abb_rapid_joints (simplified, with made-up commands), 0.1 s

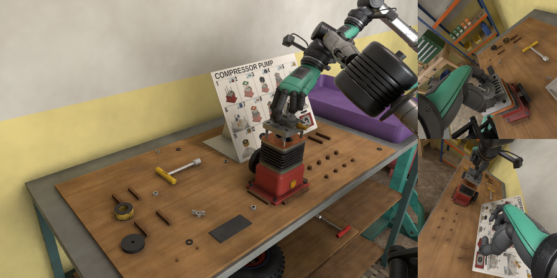R joints 130 89 -82 105 119 -92 -23, 413 -348 286, 1 0 -100, 65 76 0, 26, tips 16 18 107, 16 76 108, 6 43 74, -10 41 66, -21 39 60. L joints 135 -10 -102 67 100 -116 136, 488 -63 227, 5 1 -100, -37 -93 -2, 36, tips 15 -20 124, 24 -70 126, 6 -71 125, -10 -43 56, -22 -42 51. Torso joints 195. Base. Camera 316 754 578, 38 -80 -46, -90 -43 1
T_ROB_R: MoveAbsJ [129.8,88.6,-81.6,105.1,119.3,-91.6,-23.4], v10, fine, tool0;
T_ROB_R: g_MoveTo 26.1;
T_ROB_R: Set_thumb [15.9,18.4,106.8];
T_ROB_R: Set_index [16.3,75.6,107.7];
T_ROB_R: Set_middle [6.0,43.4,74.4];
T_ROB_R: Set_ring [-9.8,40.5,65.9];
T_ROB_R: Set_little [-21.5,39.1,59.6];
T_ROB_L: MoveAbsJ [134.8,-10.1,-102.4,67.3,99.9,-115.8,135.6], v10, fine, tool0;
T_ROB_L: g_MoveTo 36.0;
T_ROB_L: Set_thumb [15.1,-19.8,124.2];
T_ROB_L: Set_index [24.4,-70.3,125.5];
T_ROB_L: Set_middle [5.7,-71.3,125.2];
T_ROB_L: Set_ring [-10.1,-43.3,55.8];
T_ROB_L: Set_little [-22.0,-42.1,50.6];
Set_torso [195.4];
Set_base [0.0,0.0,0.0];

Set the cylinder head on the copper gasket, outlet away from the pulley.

T_ROB_R: g_MoveTo 26.3;
T_ROB_R: Set_thumb [15.9,18.3,106.8];
T_ROB_R: Set_index [16.2,75.7,107.7];
T_ROB_R: Set_middle [6.1,43.0,74.2];
T_ROB_R: Set_ring [-9.9,40.6,66.1];
T_ROB_R: Set_little [-21.3,39.2,59.3];
T_ROB_L: MoveAbsJ [134.3,-10.1,-102.5,67.7,99.7,-115.6,135.5], v30, fine, tool0;
T_ROB_L: g_MoveTo 21.3;
T_ROB_L: Set_thumb [17.9,-56.0,112.0];
T_ROB_L: Set_index [21.8,-50.8,119.9];
T_ROB_L: Set_middle [5.2,-51.8,117.3];
T_ROB_L: Set_ring [-10.2,-43.5,55.7];
T_ROB_L: Set_little [-21.6,-42.1,50.5];
Set_base [0.1,0.0,0.0];
